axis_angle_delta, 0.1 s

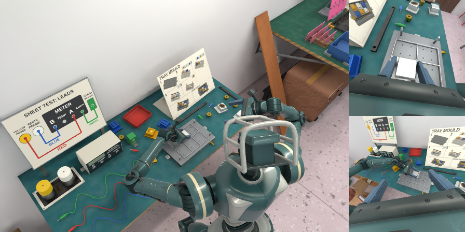R 356 -96 372, 52 66 -54, 78 -63 -1, 110. L 520 36 48, 28 -72 -63, -93 -37 0, 53. Base. Camera -323 498 1362, 58 -26 -77, -37 -93 4

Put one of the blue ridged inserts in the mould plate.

right position: 0.0 0.0 0.0
left position: -0.1 0.0 1.2; rotation: -0.27 0.40 -0.87 0.1; gripper: 6.2
base: 0.0 0.0 0.0
